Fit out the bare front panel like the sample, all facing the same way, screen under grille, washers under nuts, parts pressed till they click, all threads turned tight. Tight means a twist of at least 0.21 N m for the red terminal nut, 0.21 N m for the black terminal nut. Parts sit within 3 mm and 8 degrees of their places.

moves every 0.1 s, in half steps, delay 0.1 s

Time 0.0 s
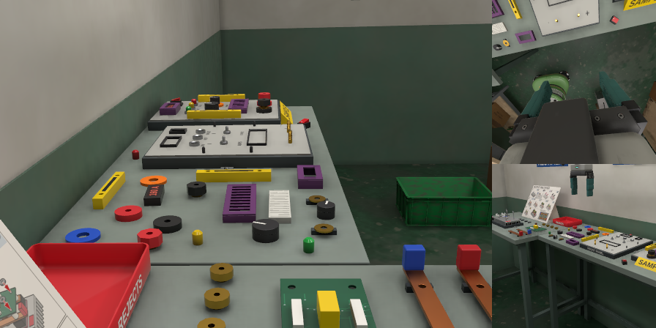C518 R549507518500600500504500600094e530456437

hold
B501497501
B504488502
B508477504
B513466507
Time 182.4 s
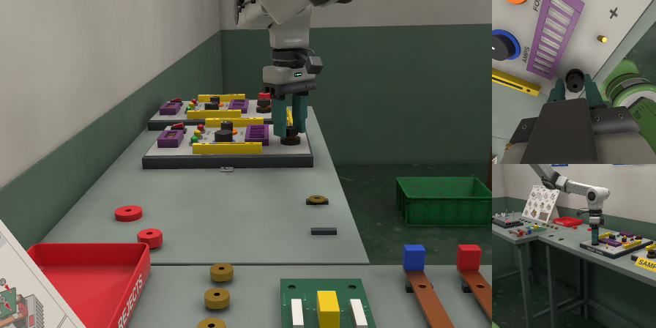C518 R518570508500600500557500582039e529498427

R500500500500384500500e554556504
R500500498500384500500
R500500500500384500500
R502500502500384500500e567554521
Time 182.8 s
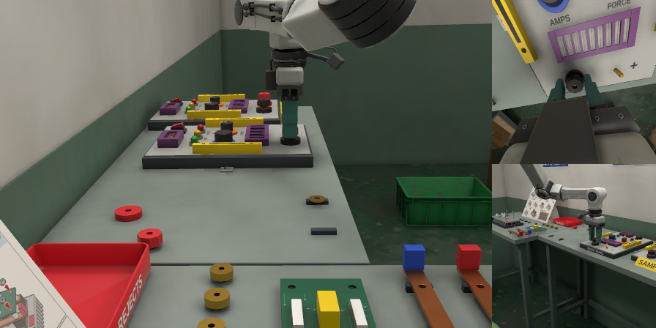C518 R518570508500600500475500597039e542511428

R500500500500384500500
R500500500498392500487
R500500500498432500500
R500498500500476502500
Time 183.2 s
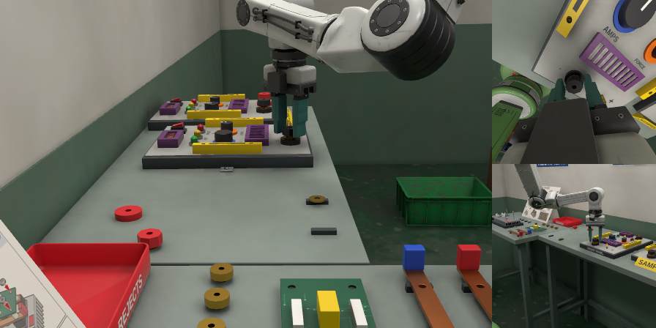C518 R518570508501600500419501558039e555520434

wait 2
R500500502
R500500502500500500500
R500500502500500500496
hold
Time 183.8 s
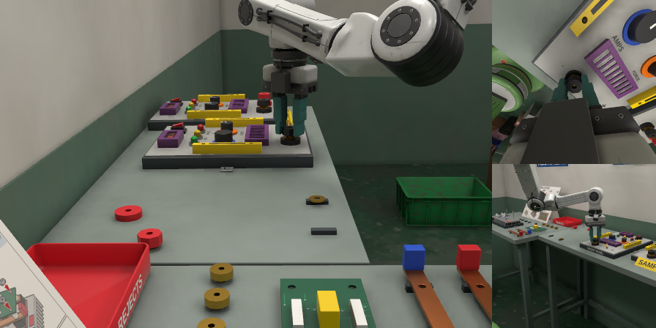C518 R518570508500600500416500554029e555520434

hold
R500500502500546500500e465476484
R500500502500590500500
R500500500500608500500
R500500500500610500500
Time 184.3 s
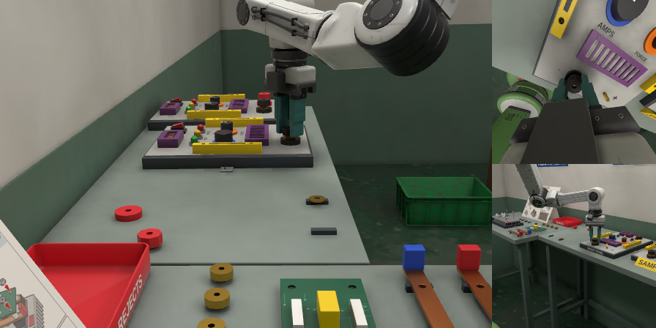C518 R518570508500600500463500593029e546513430

R502500500500610500500e431444483
R502500500500610500500
R502500500498610500500
R502500500498610500500
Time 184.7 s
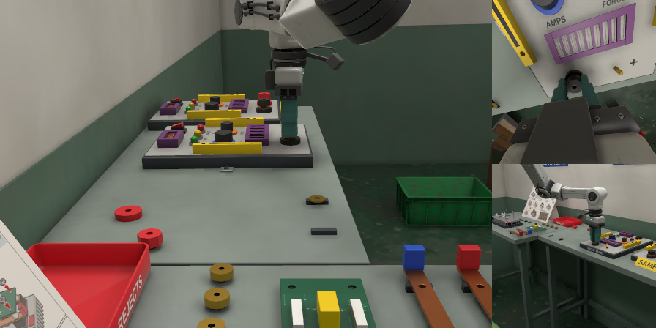C518 R518570508500600500541500591029e533502427

R502500498500610500500e446442504
R500500498500608500500
R500500498498608500500
R500500498498608500500
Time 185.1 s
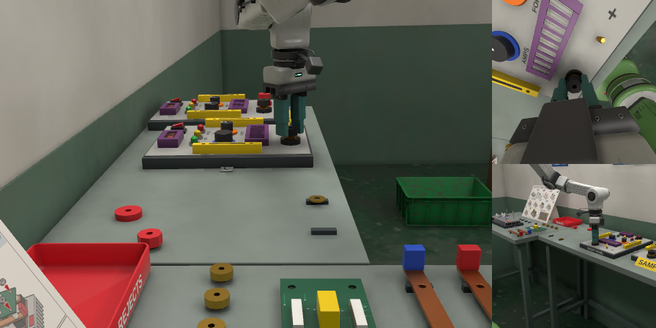C518 R518570509500600500590500543029e522490428

R500500498500608500500e457444517
R500500498500610500500
R500500498500610500500
R498500498500608502500
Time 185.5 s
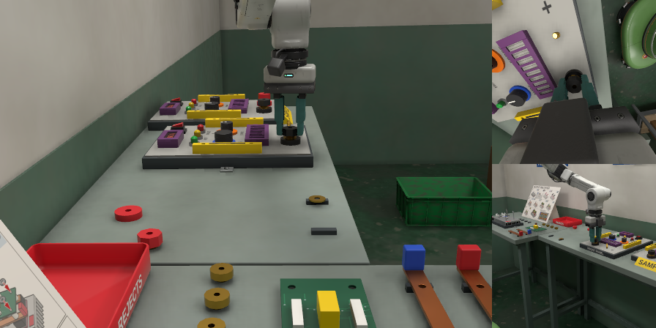C518 R518570509500600500594500465029e514479432

R498500498500608502500e468450528
R498500498500608502500
R498500498500608502500
R498500498500606502500
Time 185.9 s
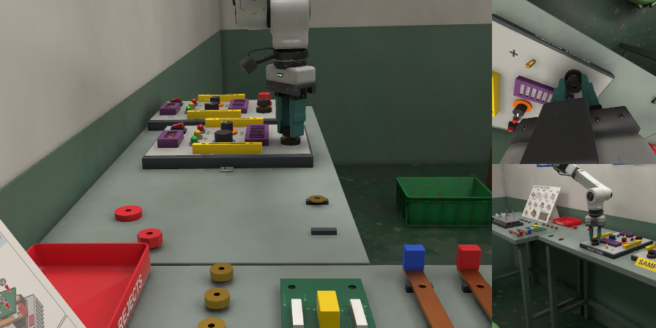C518 R518570508501600500540500408029e508470438

R498500498500594502500
R496500498500578502500e484468527
R496500500500558502500
R496500500500540502500
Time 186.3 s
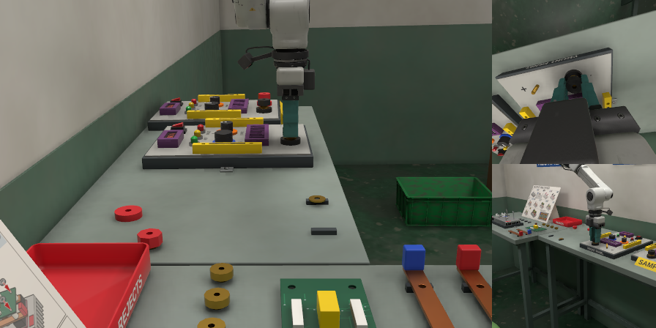C518 R518570508500600500483500401029e504463443

R496500500500522502500
hold
hold
R500500500500500500500
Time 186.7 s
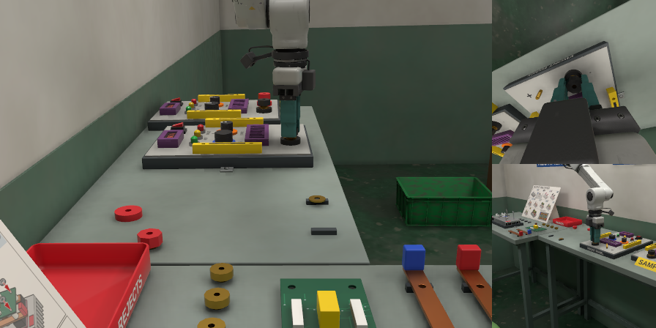C518 R518570508500600500475500403029e504462443

hold
hold
hold
R500500500500500500510
R500500500500500500507
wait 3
R500492500
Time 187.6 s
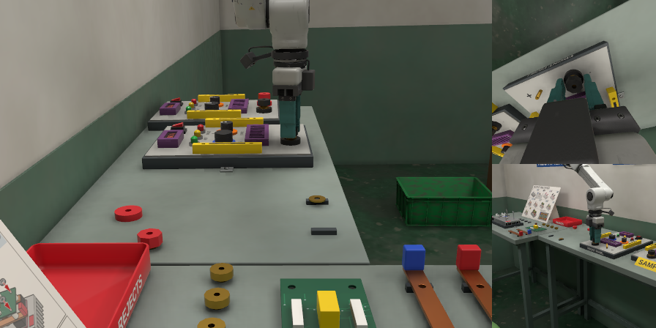C518 R518570508500600500475500403036e504462443

R498482500500500500512
R492472493500498502500
R487468485500494500500
R467474462500486500500
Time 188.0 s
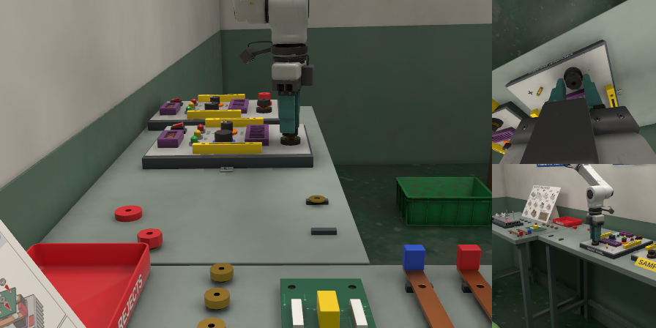C518 R517566507500600500476500403036e504459440

R444488436500474500500
R426498415500466500500
R418500406500462500500e526480422
R415500402500462500500
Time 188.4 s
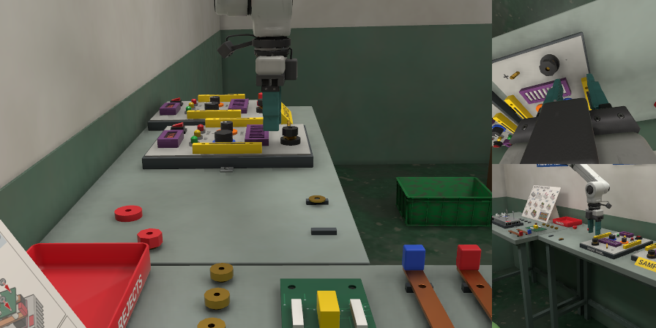C518 R505564493500600500495500400048e508455425

R415498402500462500500
R415500400500460500500
R415500402500460500500
R415500402500462500500e525504462
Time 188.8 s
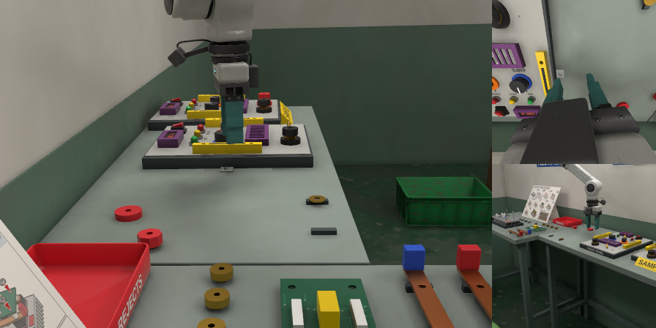C518 R486564471500600500524500403048e515455411

R415498402500462502500
R413500402500460502500
R415504402500460500500
R420516408500464500500
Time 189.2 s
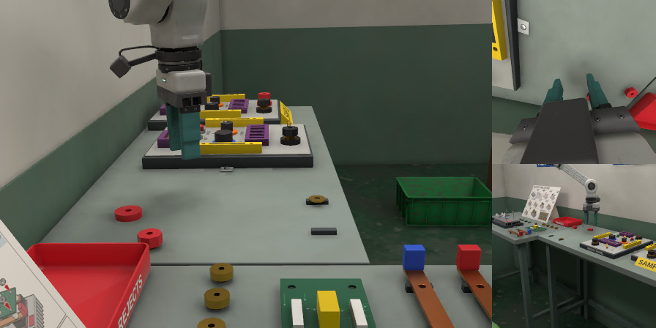C518 R468564450500600500551500414048e520458406

R428528417498468502500e499540518
R448536440498476502500e494538526
R470536468500486502500
R487526489
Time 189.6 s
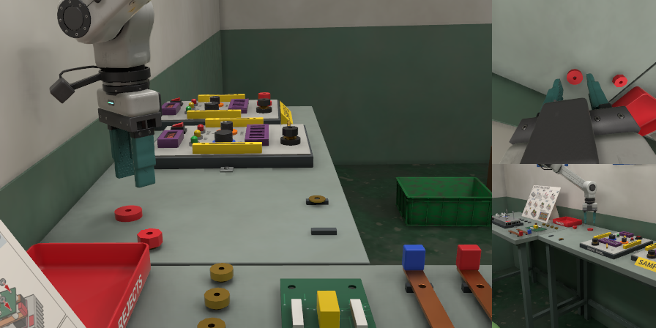C518 R455571434500600500569500427048e520467410

R494512498
hold
hold
hold
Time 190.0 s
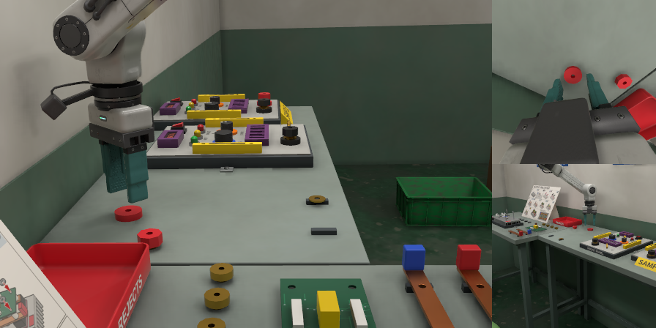C518 R454572434500600500569500427048e520468411

hold
R500514502
R498530502
R500536504
R500530502
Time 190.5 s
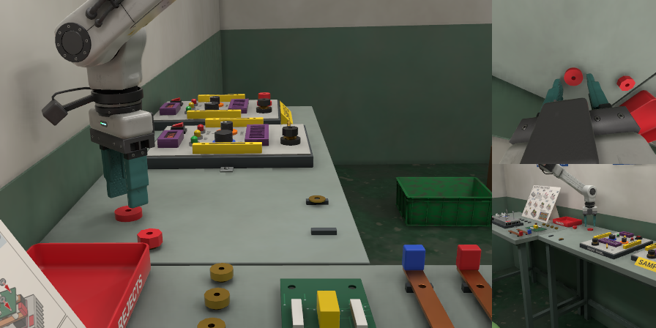C518 R454576434500600500569500427048e519472414

R500520500
R500510500
R500504500
hold
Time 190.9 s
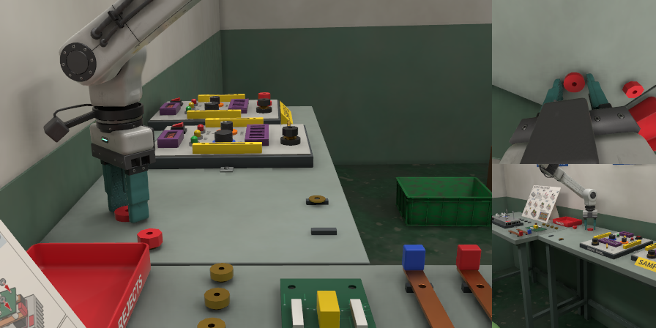C518 R454580434500600500569500427048e520475416

hold
R500498500500500500486
hold
hold
hold
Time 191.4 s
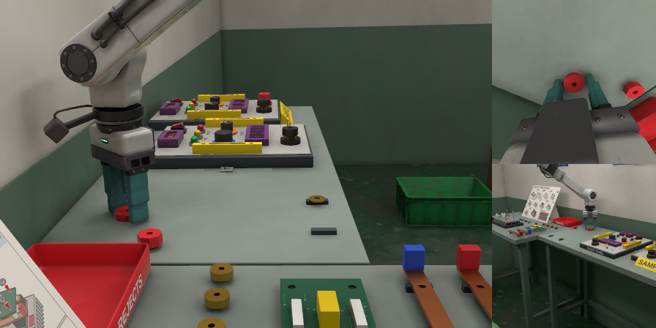C518 R454580434500600500569500427041e520475416

hold
hold
hold
R502500500500500500494
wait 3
R505488508
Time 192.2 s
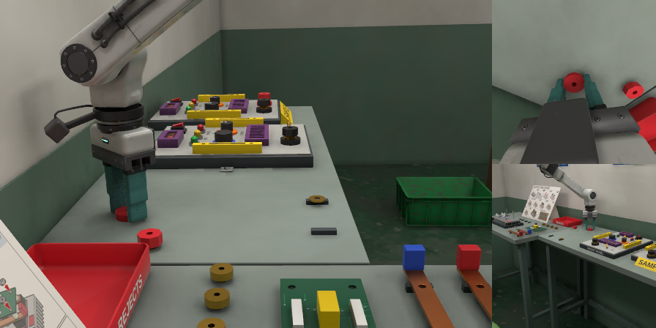C518 R454580434500600500569500427038e520475416

R514474523
R535448551e494440470
R555430578e488420469
R569430597e485424483
